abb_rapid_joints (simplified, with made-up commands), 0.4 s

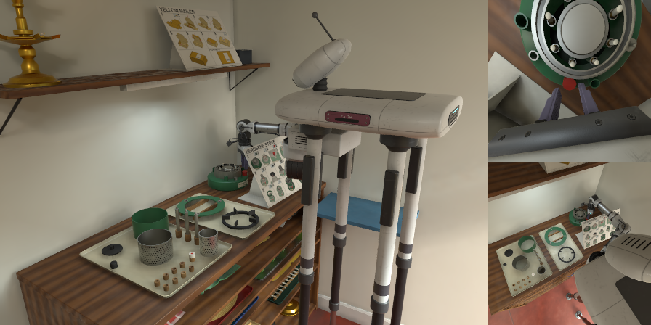R joints 74 97 -91 84 -83 90 -46, 735 -303 968, 0 0 -100, 83 -56 0, 34. Torso joints 665. Base. Camera -401 1225 1613, 57 -76 -31, -80 -59 -2
MoveAbsJ [73.6,97.2,-91.3,83.9,-82.6,89.6,-46.0], v10, fine, tool0;
g_MoveTo 34.0;
Set_torso [665.4];
Set_base [0.0,0.0,0.0];

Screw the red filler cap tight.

MoveAbsJ [73.6,95.2,-93.1,84.3,-84.3,87.6,-46.5], v80, fine, tool0;
Set_base [-0.2,0.1,0.0];
